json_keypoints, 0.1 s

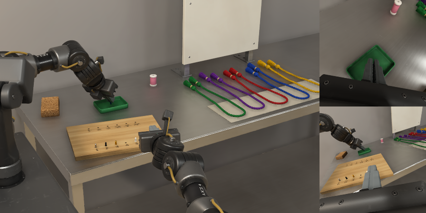R 549 329 102, 30 94 -17, 95 -31 0, 0. L 590 728 33, 54 36 -76, 56 -83 0, 4. Camera -114 -889 855, 44 78 -44, 87 -49 0
{"right": {"points": [512.8, 217.0, 123.1, 539.6, 332.5, 102.4, 558.6, 326.4, 102.4]}, "left": {"points": [525.5, 684.7, 124.9, 596.6, 718.2, 33.4, 583.4, 737.8, 33.4]}}

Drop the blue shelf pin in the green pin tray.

{"right": {"points": [512.7, 217.3, 123.1, 522.3, 338.4, 102.3, 575.6, 321.2, 102.4]}, "left": {"points": [525.5, 684.5, 124.9, 605.5, 704.7, 33.4, 574.5, 750.9, 33.4]}}
